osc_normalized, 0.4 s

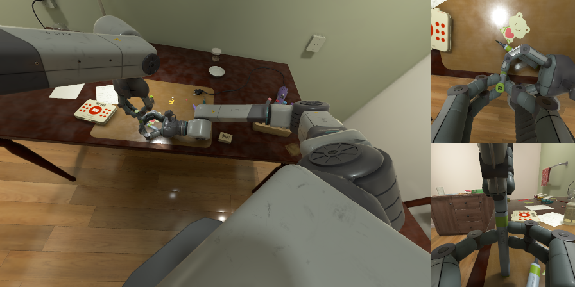R 607 -130 78, 67 75 -1, 75 -67 0, 10, tips 0 -14 128, 12 12 130, -12 13 130. L 598 -138 145, 7 7 -99, -66 -75 -10, 3, tips 0 9 145, 12 -12 146, -12 -9 146. Camera 168 -54 582, 34 -43 -84, -63 -76 14

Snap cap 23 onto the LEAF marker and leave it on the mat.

[0.000, 0.000, 0.000, 0.000, 0.000, 0.000, 1.00, 0.000, -0.002, 0.006, 0.000, 0.000, 0.000, 0.000, -0.001, -0.007, 0.000, -0.004, -0.005, 0.000, 0.000, 0.000, 1.00, 0.000, 0.000, 0.000, 0.000, 0.000, 0.000, 0.000, 0.000, 0.000]
